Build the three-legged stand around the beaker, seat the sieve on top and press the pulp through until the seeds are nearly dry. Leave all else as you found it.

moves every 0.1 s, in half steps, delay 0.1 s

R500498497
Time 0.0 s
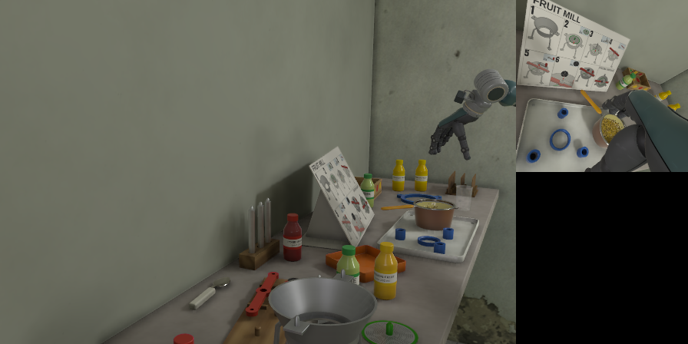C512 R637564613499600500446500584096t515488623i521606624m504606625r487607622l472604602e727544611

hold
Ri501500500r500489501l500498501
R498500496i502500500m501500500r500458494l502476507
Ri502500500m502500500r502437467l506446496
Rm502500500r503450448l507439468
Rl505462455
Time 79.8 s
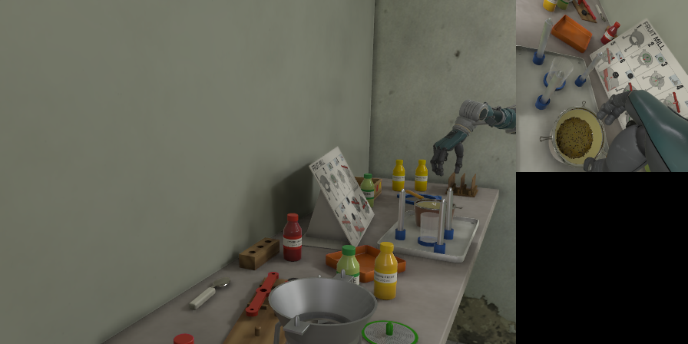C512 R660589673500600500406500465056t514511624i524582625m506583625r490540566l479540559e749553729

R530526600500502500500
R530530600
R529532601500502500500
R529534601
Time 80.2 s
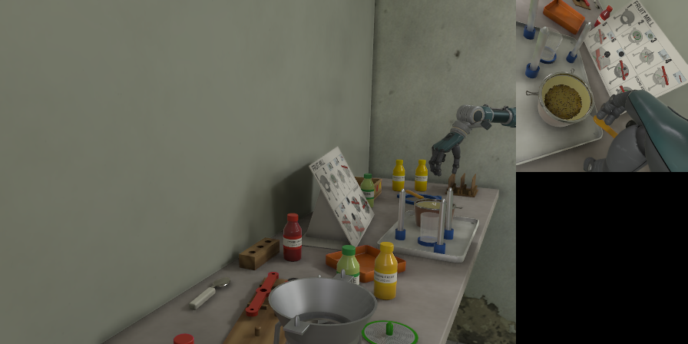C512 R666594695500600500406500466056t514511624i524582625m506583625r490540566l479540559e766550731

R529536601500502500500
R530534600
R530534600502502501500
R530534600e523494498
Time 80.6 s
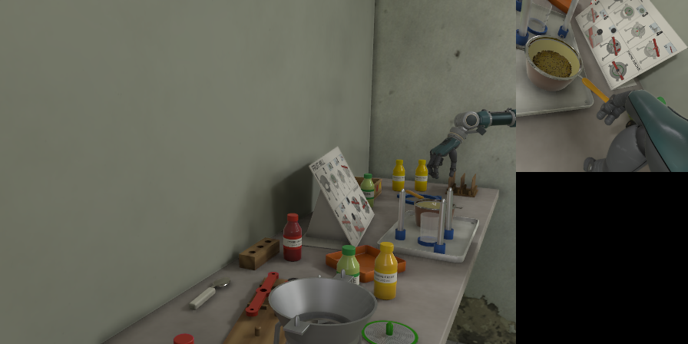C512 R673602718500600499405500468056t514511624i524582625m506583625r490540566l479540559e777549731

R530534603503502500500e511496499
R529534601
R530536600500502500500
R529534599500502500500
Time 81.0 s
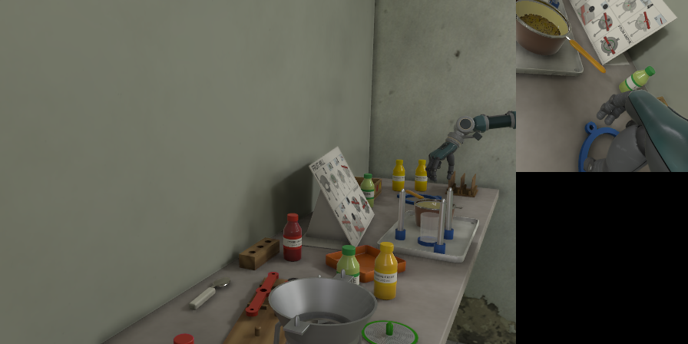C512 R679610741500600500405500469056t514511624i524582625m506583625r490540566l479540559e780548730

R527530594
R525528585503502500500
R520522565
R515514544
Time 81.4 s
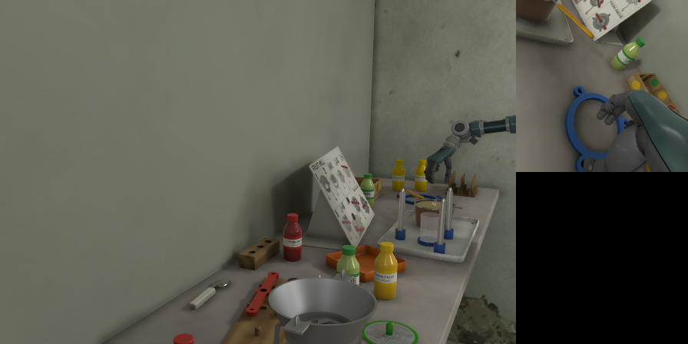C512 R685617762500600499405500470056t514511624i524582625m506583625r490540566l479540559e776552730

R507504519
hold
R503498497
hold
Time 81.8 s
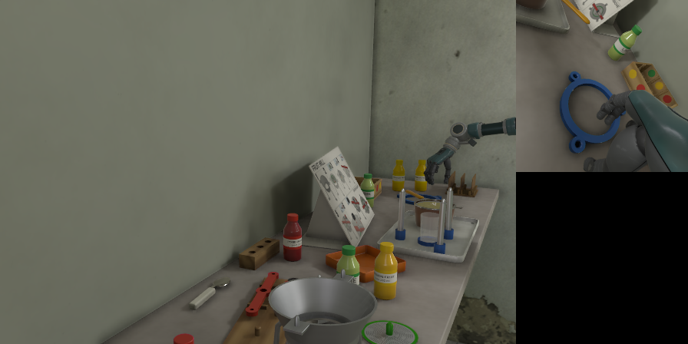C512 R687620768500600500404500470056t514511624i524582625m506583625r490540566l479540559e773554730

R500502497t501503500i500497500m500497500
R497514495t501505500i500498501m500498500
R495532493500498500500t501511499i499495500m500495499r500500498l500500499
R495550493t500502500i500499500m500499500r499500500l500499500e477520496
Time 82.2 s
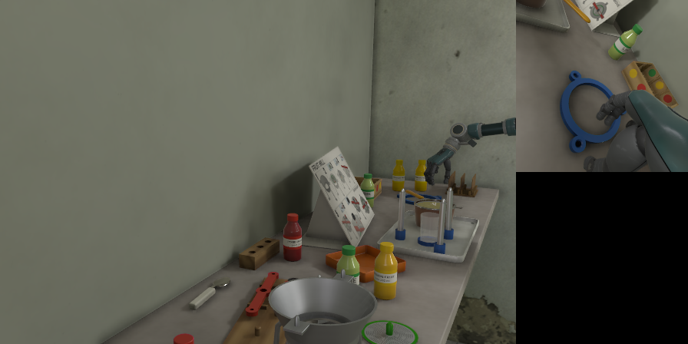C512 R687622768500600500404500470051t515515624i524580625m506580625r490540566l479540559e772556729

R497560495t500498500r500500501
R498554496r500500501
R501540496
R501518496
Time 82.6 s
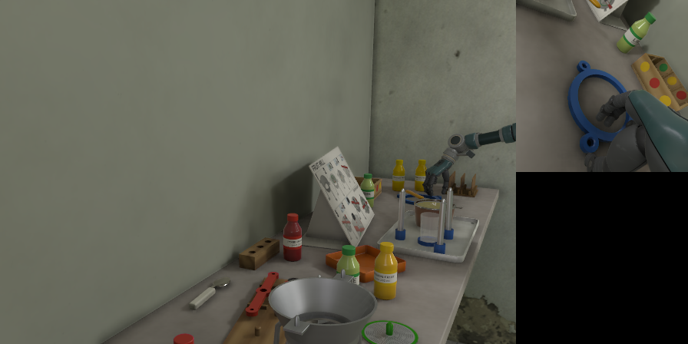C512 R686633768500600500405500470049t515516624i524579625m506579625r490540566l479539559e769560729

R503504497
hold
hold
hold
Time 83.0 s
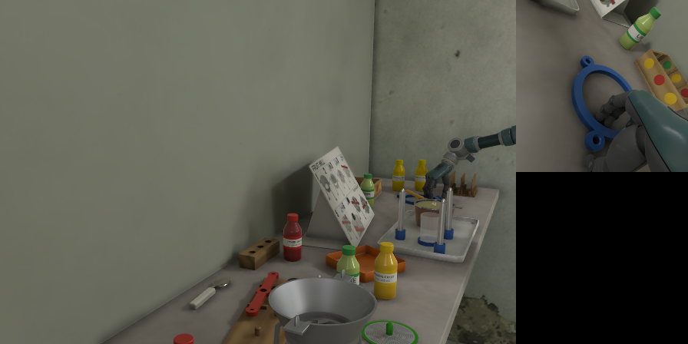C512 R686636767500600500405500470050t515515624i524579625m506579625r490540566l479539559e768561728

hold
R500496497
hold
R500496497
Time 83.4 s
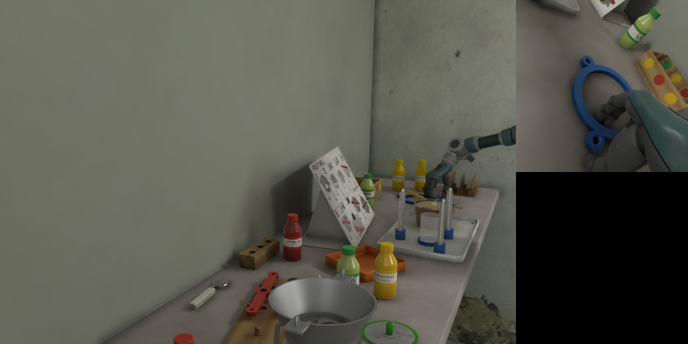C512 R686636767500600500405500470050t515515624i524579625m506579625r490540566l479539559e768561728

hold
hold
hold
Rt500506500i500495500m500495500
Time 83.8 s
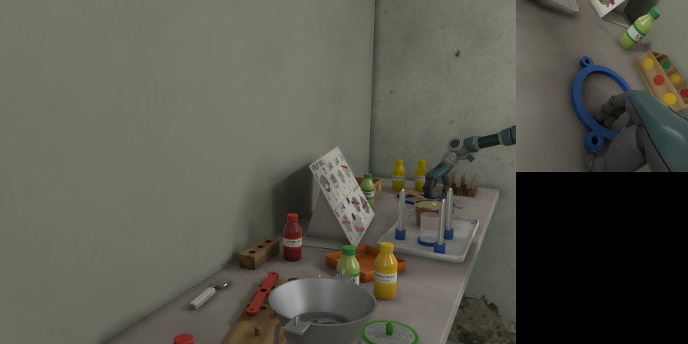C512 R686635768500600500405500470050t515515624i524579625m506579625r490540566l479539559e768561728

Rt500511500i500489500m500489500
Rt500512500i500488500m500488500
Rt500507500i500493500m500493500
Rt500504499i499501500m500500499r500500499
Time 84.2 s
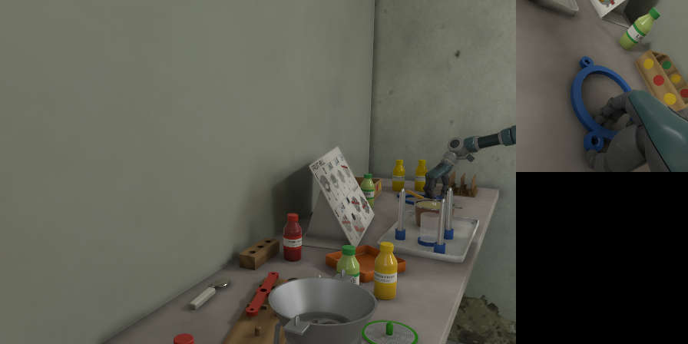C512 R686635767500600500405500470035t515521624i524571625m506572626r490540566l479539559e768561728

Rt501512497i499499499m500498498r500500497l501501498
Rt501516496i499496498m500495497
Rt501514497i499494499r500500497l501500497
Rt501515496i499490498m500490497r500500497l500500498
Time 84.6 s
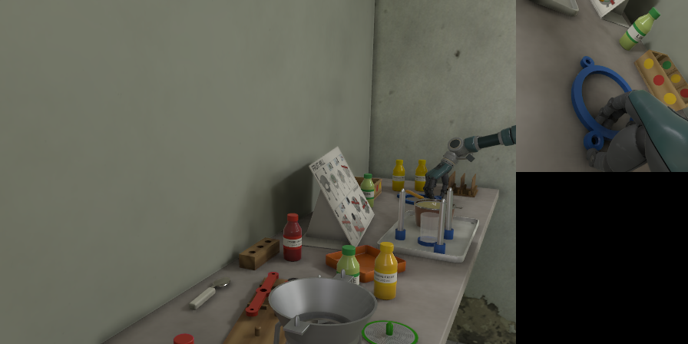C512 R686636768500600500405500470034t515523624i524572625m506573625r490540564l479539558e768561728

Rt501515497r500500497l500500498
Rr500500497l500500498
Rm500491498r500500497l500501498
hold
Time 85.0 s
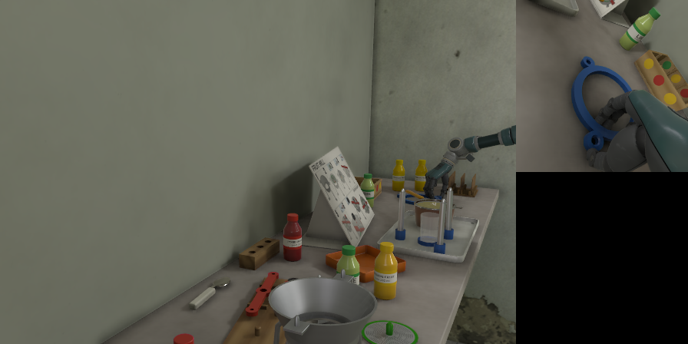C512 R686636767500600500405500470034t515523624i523571625m506572625r490540560l479539555e768561728

R501488496i500492499r500501497l500501498
R501470496
R501444498
R501418498r500501499l500501498
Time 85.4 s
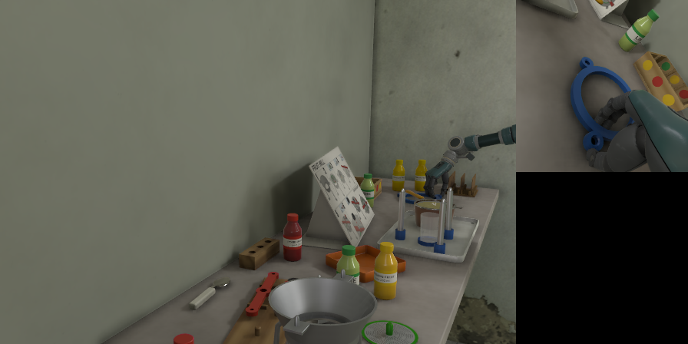C512 R686633767500600500405500470034t515523624i524571625m507572625r490540557l478541552e769560728

R501400496
R501390496e518456510
R500384497r499502499e513456509
R500384497e506462508
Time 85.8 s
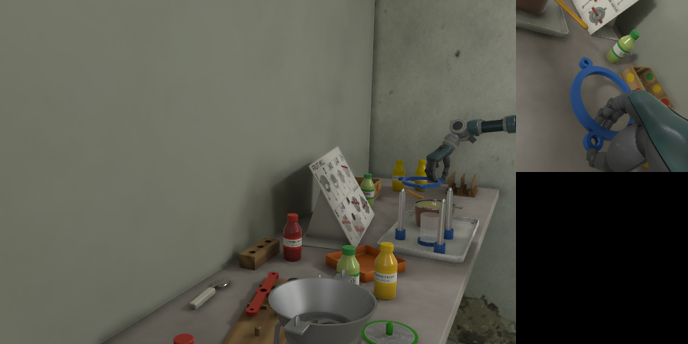C512 R686613767500600500405500470034t515523624i524571626m507572625r490541556l478542551e774551731

R499386492e506466505
R497388485
R491408461500498500500
R480442425500496500500
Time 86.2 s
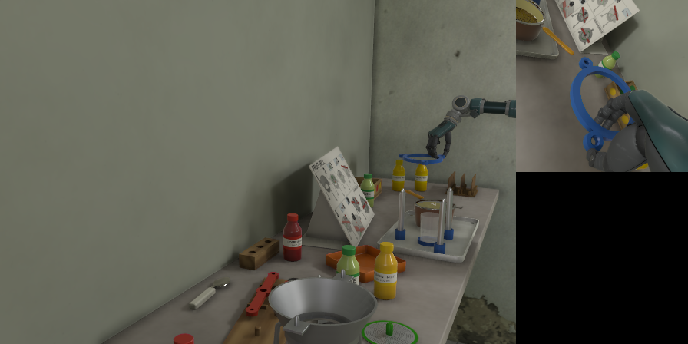C512 R686588766500600500405500470034t515523624i524571626m507572625r490543556l478542551e777543732

R471472399500494500500
R471490390499494502500
R470498387497494500500
R470500387498494499500
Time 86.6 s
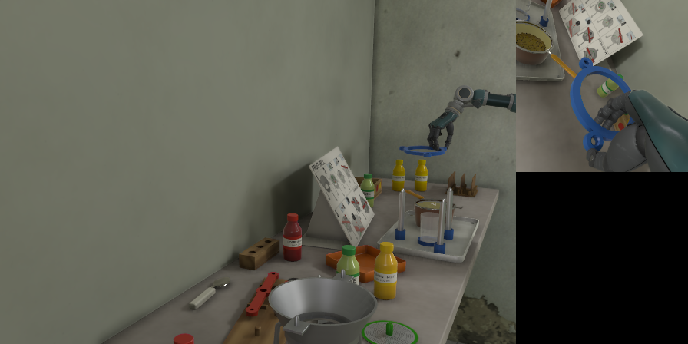C512 R680580747500600501406500466034t515523624i524571626m507572625r490543556l478542551e779541732

R469500386500494500500e485498503
R470500387499496502500e480504501
R469498389499496502500e472508502
R469500389500494500500
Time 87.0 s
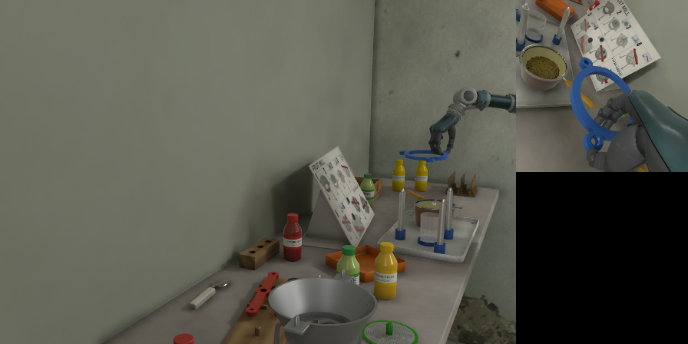C512 R672580720500600500407500462034t515523624i524571626m507572625r490543556l478542551e774543732

R469498389500494500500
R470498387499494502500
R470498387499494502500
R471498390500494500500
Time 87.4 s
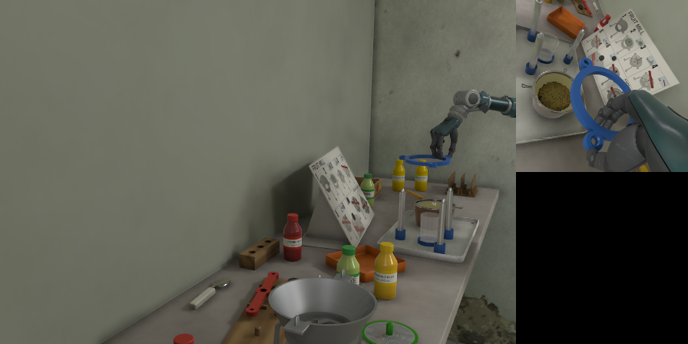C512 R665580697500600500409500458034t515523624i524571626m507572625r490543556l478542551e762546732

R471500390500494500500e427510490
R469500389499494502500e421508485
R470498387499494502500
R472498389500494500500
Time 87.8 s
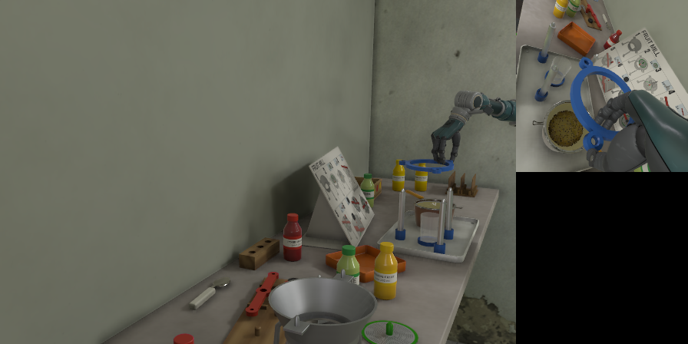C512 R659580676500600500411500455034t515523624i524571626m507572625r490543556l478542551e749547730

R471500390500494500500
R469500389
R471502393502496501500
R473508400502494501500e423502455
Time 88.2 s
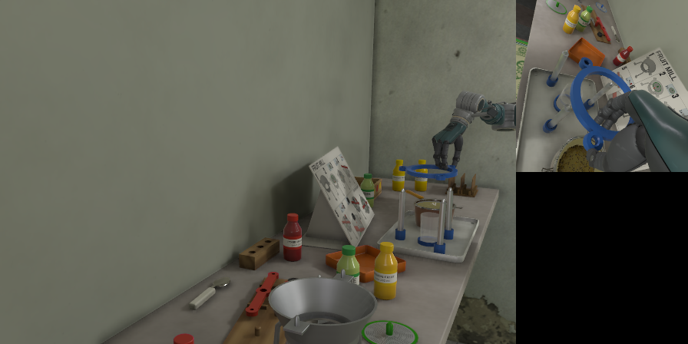C512 R651580649500600500413500451034t515523624i524571626m507572625r490543556l478542551e724551720

R480520425e446510461
R491532461499498502500e480520480
R500530487
hold
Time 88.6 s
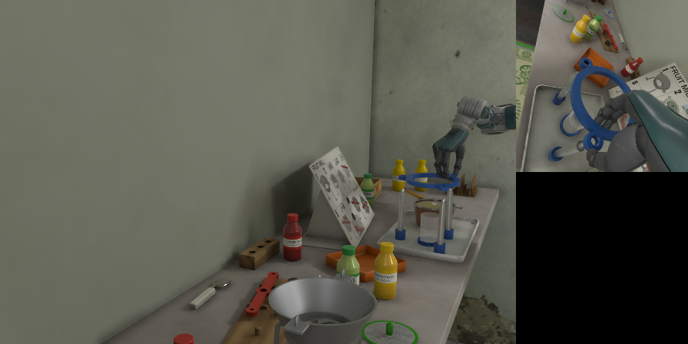C512 R648585636500600500414500449034t515523624i524571626m507572625r490543556l478542551e717552715

Rt502516496
R500500497
hold
R498506499500498500500
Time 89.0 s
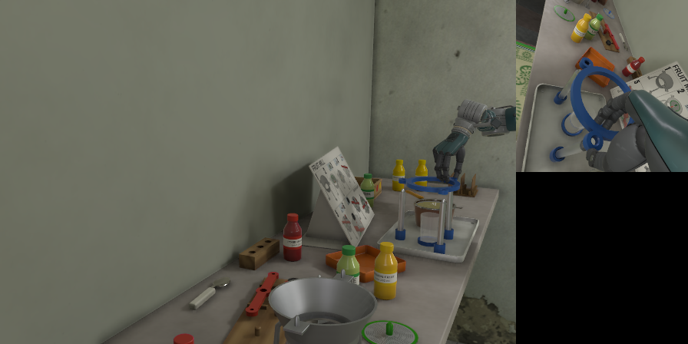C512 R648587636500600500414500449033t516523624i524571626m507572625r490543556l478542551e717554715

R499516502497496500500
R499522502496494502500
R499520502
R500516500
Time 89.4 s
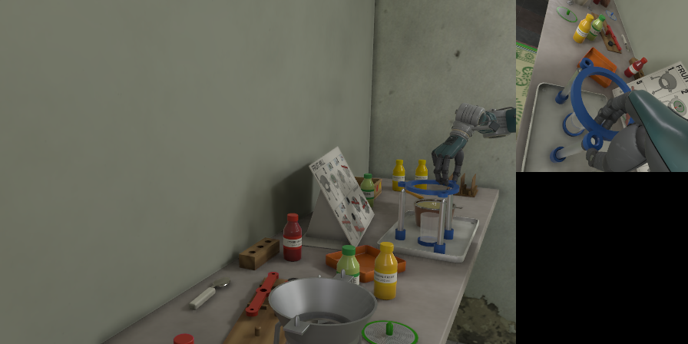C512 R647590637499600498416498446033t516523624i524571626m507572625r490543556l478542551e719556715

R500516497
R501516496
R501516496500500500500
R501512498
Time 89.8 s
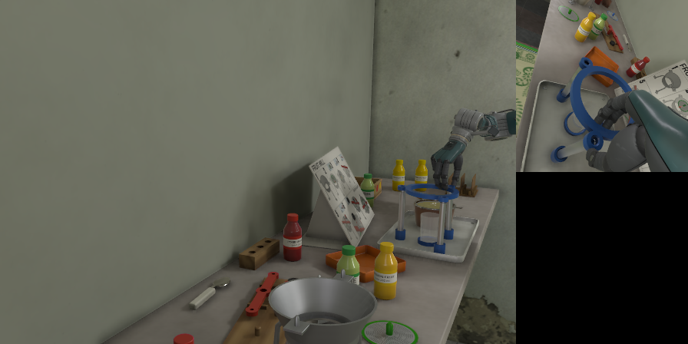C512 R647593637499600498416498446034t516523624i524571626m507571625r490543556l478542551e720558715

hold
R501506498
hold
hold
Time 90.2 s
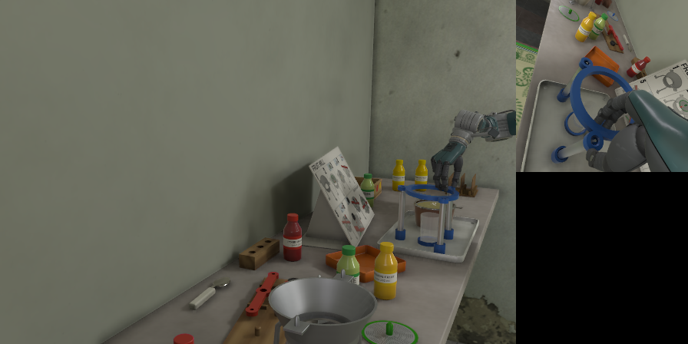C512 R647594637499600498416498446033t516523624i524571625m507571625r490543556l478542551e720558715

R500506497497500495500
R498506499495500490500
R498506499496500489500
R498506499498500490500
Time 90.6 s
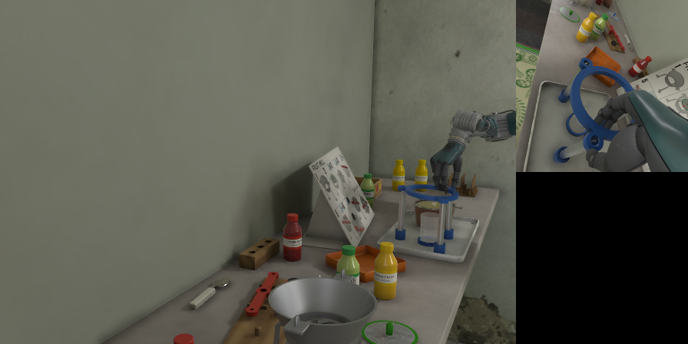C512 R647594637502600495416499446033t516522624i524570625m507571625r490543556l478542551e720558715

Ri499493498m499493499
hold
hold
Rt501509499i500497500m500497500
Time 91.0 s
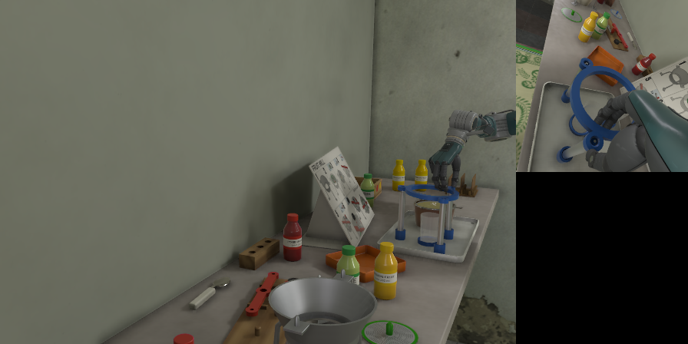C512 R647594637505600494416501445033t516522624i524570625m506570625r490543556l478542551e719558714

R500502500t501500500i500500501m501500500
R500490500500502497500t500499500i500501500m500501500
R501478498t500499500i500501500m500502500
R501468498t500498500i500502500m500502500
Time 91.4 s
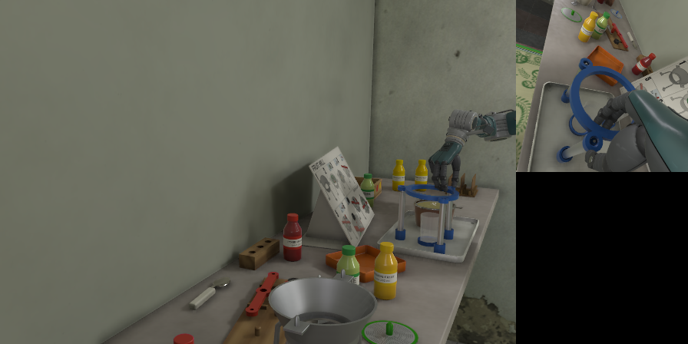C512 R647593637506600494416502446036t516520624i524571626m507572625r490543556l478542551e719558714

R503466497t500497500i500503500m500502500
R503478497t500498500m500502500
Rt499499500i500503500r500498504l500499504
Rm500502500r500499504l500499503
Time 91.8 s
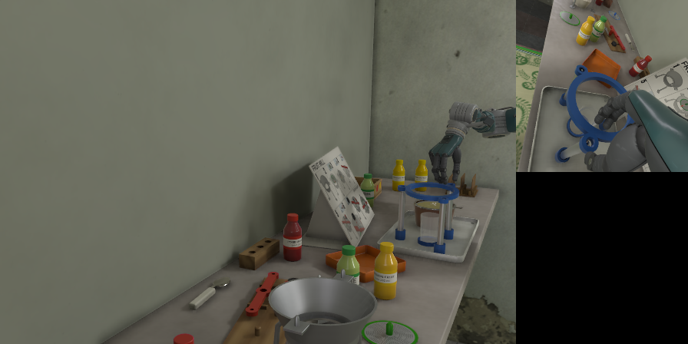C512 R647588637506600494416502446042t516518624i524574626m507574625r490543556l478542551e718555715

Rr500498507l501498506
Ri499501500l501499502
Rr500500503l501498503
Rr500500502l501499503
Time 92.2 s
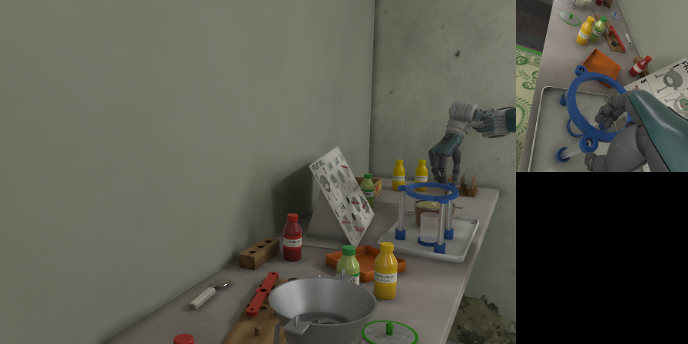C512 R647588637506600494416502446044t515517624i524576626m507576625r490540563l478540556e718555715

R501502498r500500502
Rr500500502
hold
Rr500500501l500501501
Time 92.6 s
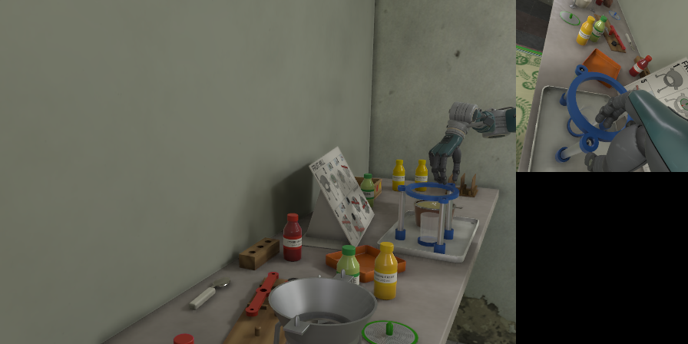C512 R647588637507600493416502446044t515517624i523576626m507576625r490541565l479538559e718555715

hold
R491498495502500501500t500505500i500494500m499496501
R471496494503504503500
R450494494503508503500t500505500i500494500m500495500
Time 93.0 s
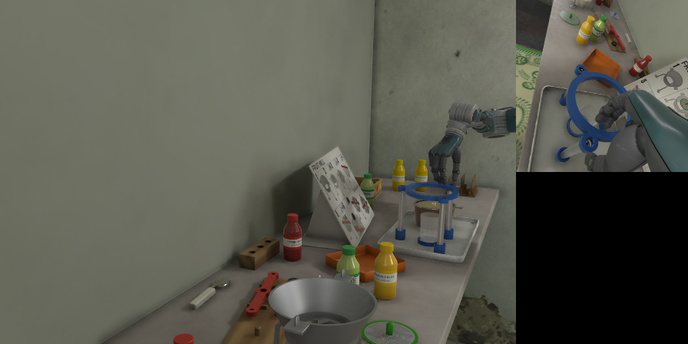C512 R646588637506600494416502446042t515518624i523575626m507575625r490541566l479539560e717555715

R434492494503510503500t499504500i500494500m500494500
R427490493505510504500t499504500i500494500m500494500
R424488493506510505500t500504500i500494500m500495500e456480465
R424490493506512505500t500505500i500494500m500494500
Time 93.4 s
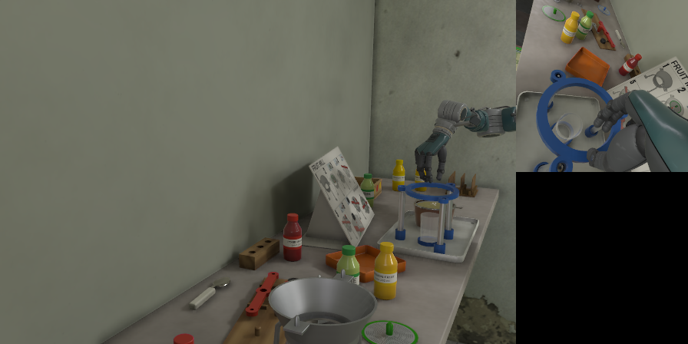C512 R633586636504600496412502452028t515524625i523567626m506568626r490541566l479539560e709553708

R424490493503512505500t500505500i500494500m500494500
R430496492503510505500t500505500i500494500m500494500
R439502495505510504500t500505500i500494500m500494500
R459512496t500505500i500494500m500494500
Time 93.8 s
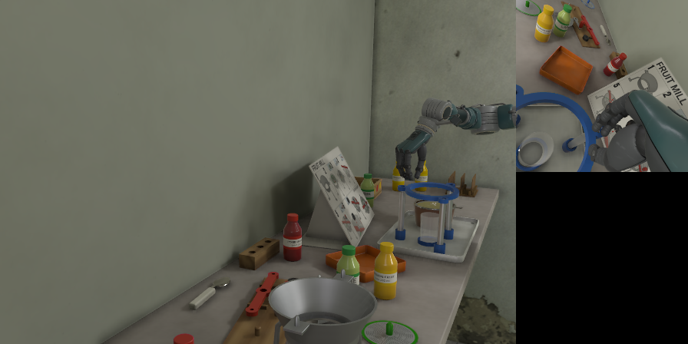C512 R616585636501600498409500459015t515530625i523559626m506561626r490541566l479539560e700550700

R483522496t500505500i500493500m500494500
R497524497500502503500t500505500m500494500
R503518497t500505500i500496499m500495499
R504514498t500505500
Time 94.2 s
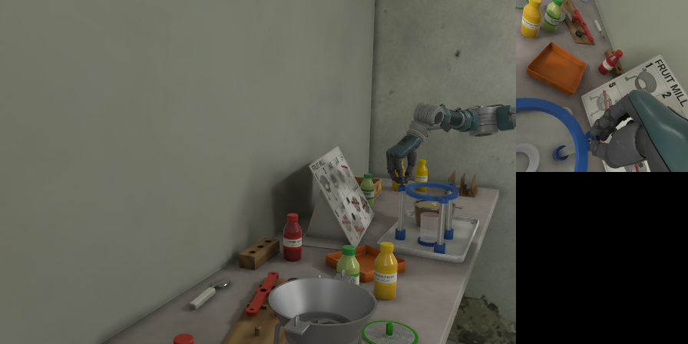C512 R610589635500600500407500462001t515536625i524551626m506553626r490541566l479539560e698551696

R501512498t500506500
R500512497t500503499i500499500m500499500
R501512496t500507498i499497499m500496499r500500498l500500498
R503512497t501510496i498495498m500495498r500500497
